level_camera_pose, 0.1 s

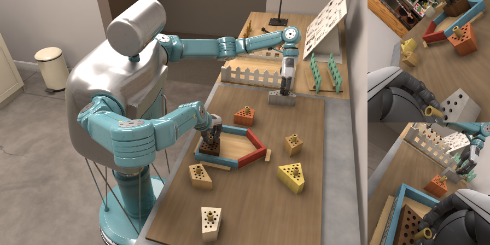R 45 757 819, 0 100 4, 68 -3 73, 11, tips 15 34 124, 24 61 126, 6 58 126. L 372 762 1109, 0 100 0, 17 0 99, 8, tips 15 -35 124, 24 -59 125, 7 -59 125. Base. Camera 845, -4 63 77, 100 7 0
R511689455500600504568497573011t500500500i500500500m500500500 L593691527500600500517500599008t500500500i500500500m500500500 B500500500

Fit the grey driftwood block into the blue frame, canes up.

R511689455500600504568497573015t500497500i500501500m500503500 L593691527500600500517500599000t501492498i499504499m500504498
